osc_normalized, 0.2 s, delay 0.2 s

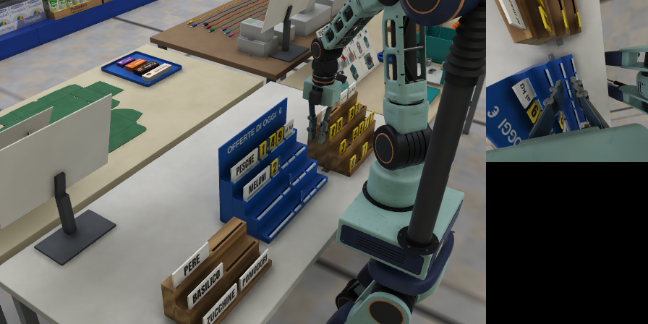R 337 -187 193, 0 1 -100, -100 1 0, 19. Base. Camera -241 1077 1049, 46 -68 -57, -83 -56 1

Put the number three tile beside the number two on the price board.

[-0.074, -0.245, -0.087, 0.000, 0.000, 0.000, 0.72, 0.000, 0.000, 0.000]
